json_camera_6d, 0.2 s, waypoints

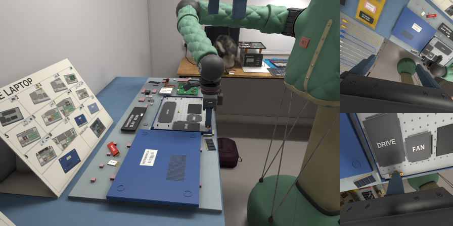R 144 35 893, 2 90 44, 14 -43 89, 0. L 100 -190 435, 2 90 44, -18 -43 89, 110. Base. Camera 467, -1 -90 -44
{"right": {"position": [0.144, 0.035, 0.893], "rotation": [-0.991, -0.044, 0.130, 0.136, -0.433, 0.891], "gripper": 0.000}, "left": {"position": [0.100, -0.190, 0.435], "rotation": [-0.984, 0.092, -0.151, -0.176, -0.429, 0.886], "gripper": 0.110}, "base": [0.000, 0.000, 0.000]}

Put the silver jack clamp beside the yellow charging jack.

{"right": {"position": [0.141, 0.014, 0.886], "rotation": [-0.991, -0.044, 0.130, 0.136, -0.433, 0.891], "gripper": 0.000}, "left": {"position": [0.100, -0.189, 0.435], "rotation": [-0.984, 0.093, -0.151, -0.176, -0.430, 0.886], "gripper": 0.110}, "base": [0.000, 0.000, 0.000]}
